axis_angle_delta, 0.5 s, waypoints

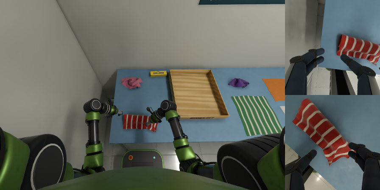R 385 -61 119, 20 23 -95, 75 -66 0, 79, tips 0 -49 146, 12 48 147, -12 47 147. L 396 198 181, 11 0 -99, 9 -100 1, 40, tips 0 29 146, 12 -28 147, -12 -28 147. Base. Head 0 60. Camera 98 0 993, 50 0 -87, 0 -100 0

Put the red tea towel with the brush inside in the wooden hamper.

right position: 3.0 6.8 -6.7; rotation: 0.00 -0.01 1.00 35.8; gripper: 8.1; thumb: 0.0 -0.1 0.0; index: 0.0 0.1 0.0; middle: 0.0 0.2 0.0
left position: 3.3 2.4 -0.7; rotation: -0.15 -0.79 0.59 2.9; gripper: 4.1; thumb: 0.0 0.0 0.0; index: 0.0 0.0 0.0; middle: 0.0 -0.1 0.0
base: 0.0 0.0 0.0
head: -0.1 0.0
